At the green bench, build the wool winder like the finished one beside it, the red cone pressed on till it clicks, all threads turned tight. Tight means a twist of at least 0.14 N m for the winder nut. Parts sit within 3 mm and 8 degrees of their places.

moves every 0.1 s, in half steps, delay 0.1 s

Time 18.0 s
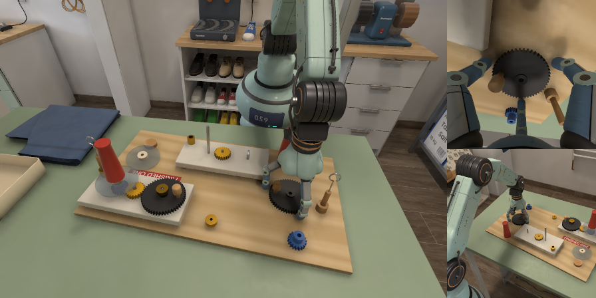C540 R547615348500600500592500461110t500437647i554532646m445531647e549500417

hold
R500500500
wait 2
Rt500508500i495497500m504498500
R499500502
Ri495497500
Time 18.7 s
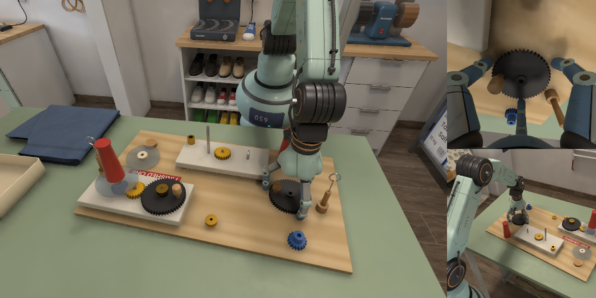C540 R547615348500600500592500461105t500441647i553531646m447531647e549500417

Rt500501500i495497500m504498500
Ri495497500m504498500
Ri495497500m504498500
Rt500502500i499499500m504498500
Rt500503500m499500500
Rt500499500i498499500m501500500
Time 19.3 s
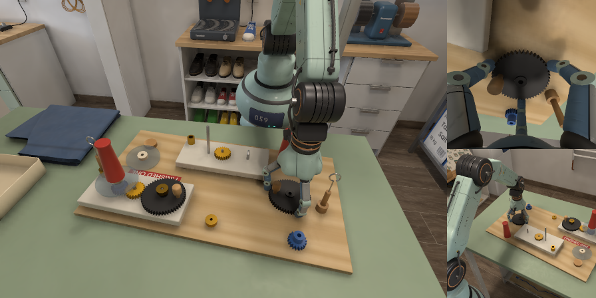C540 R547615348500600500592500461096t500443647i547527646m451528647e549500417

Rt500506500i489494500m510494500
Rt500514499i480488498m520489498
R500498500t500520498i474485496m526486496
R500484500501502498500
R498462503501506498500i475487495
R486440515500516500500
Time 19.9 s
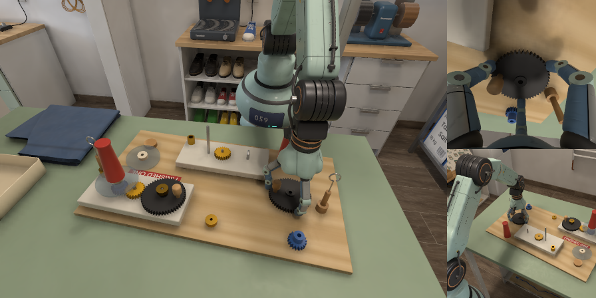C540 R547614348500600500592500461092t500445647i546526647m452527647e549499417

R473426530500526500500
R456432549500530500500
R441446563500530500500
R435466571500530500500
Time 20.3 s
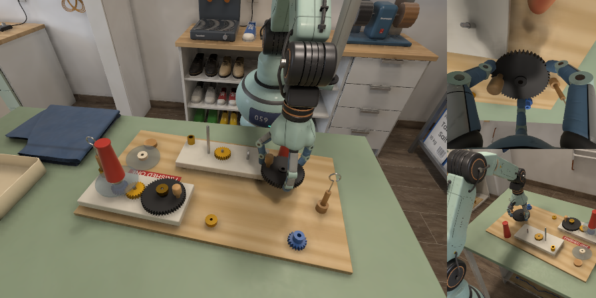C540 R540599357500600500582500443092t500446647i545526647m452527647e547490427

R432482574500532500500
R439498569503532500500
R447508558503530500500
R465516537502522501500
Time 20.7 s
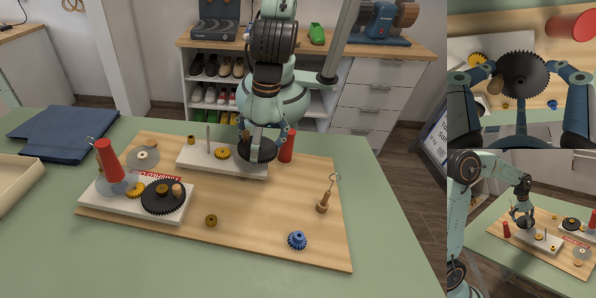C540 R527596372501600500567499426092t500446647i545526647m452527647e544483439

R482518521502514501500
R494512508
R498504503500502500500
R500500500
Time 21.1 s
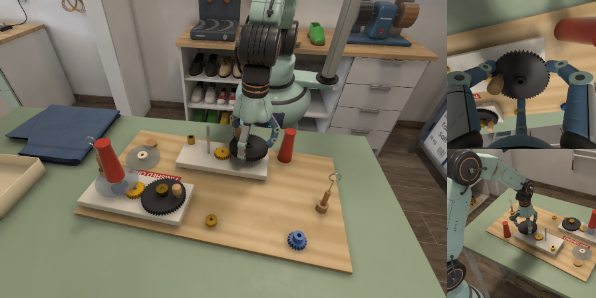C540 R523599376500600500560500420092t500446647i545526647m452527647e542482440

R500500500
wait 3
R500500500
R501504498500498500500
R501506498
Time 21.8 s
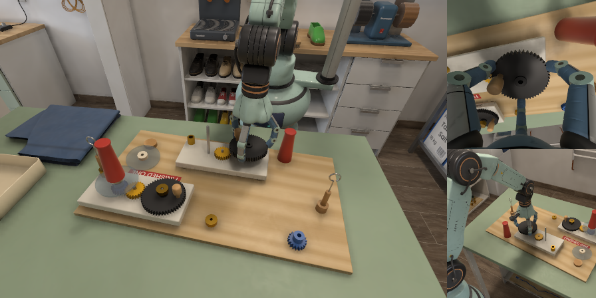C540 R523599376500600500560500420092t500446647i545526647m452527647e542482440

R500508500
R502510501
R502512501
R500512500
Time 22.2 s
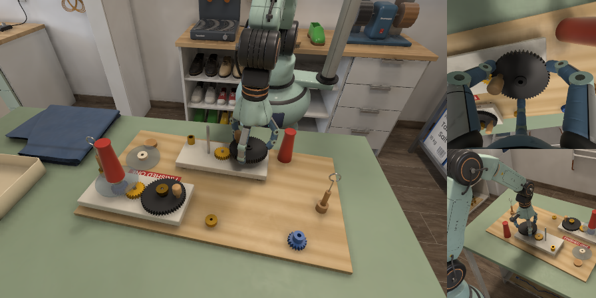C540 R523601376500600500560500420092t500446647i545526647m452527647e542483439

R500510500
R500510500
R500510500
R500510500m526488496
